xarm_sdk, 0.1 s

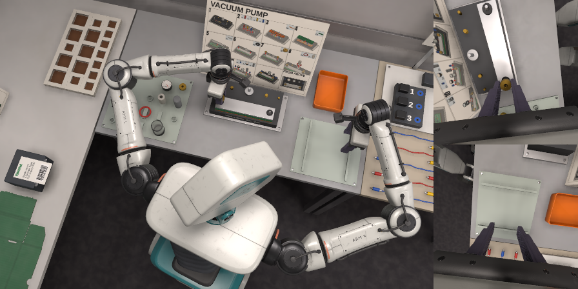R 490 -277 982, 0 0 -100, 98 22 0, 56. L 451 177 962, 0 -1 -100, -99 -13 0, 26. Base. Camera -69 -76 2267, 26 14 -96, 45 -89 -1
right.set_servo_cartesian([489.6, -276.9, 982.4, -179.8, -0.1, 102.8])
right.set_gripper_position(374)
left.set_servo_cartesian([451.0, 177.1, 961.8, 180.0, -0.3, -82.4])
left.set_gripper_position(170)
base.move(0.0, 0.0, 0.0)

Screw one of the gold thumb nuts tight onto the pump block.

right.set_servo_cartesian([489.5, -277.0, 982.4, -179.8, -0.2, 102.8])
left.set_servo_cartesian([451.0, 177.1, 951.8, 179.9, -0.3, -82.5])
left.set_gripper_position(1)
